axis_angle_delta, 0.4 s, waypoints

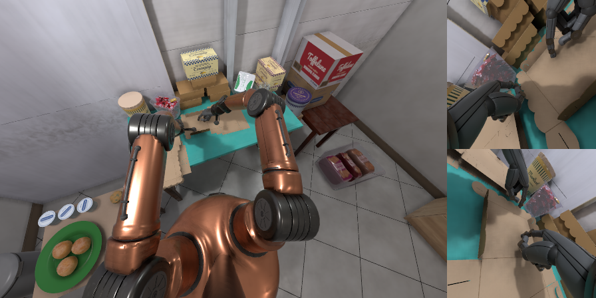R 646 -158 2, 6 6 -100, 73 68 8, 0, tips 27 66 79, 24 92 102, 4 34 54, -8 32 49. L 643 3 3, 14 -1 -99, -99 5 -14, 0, tips 28 -66 79, 22 -92 102, 4 -34 54, -8 -32 49. Camera 41 -25 714, 47 -19 -86, -37 -93 0

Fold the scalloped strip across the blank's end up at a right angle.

right position: -0.1 -0.1 -0.6; rotation: -0.72 0.68 -0.10 1.3; thumb: 0.0 0.0 0.0; index: -0.1 -0.5 0.2; middle: 0.0 -0.1 0.0; ring: 0.0 0.0 0.0
left position: 0.2 -0.7 0.9; rotation: 0.02 0.02 -1.00 9.4; thumb: 0.0 0.0 0.0; index: 0.5 0.2 0.0; middle: 0.0 0.0 0.0; ring: 0.0 0.0 0.0
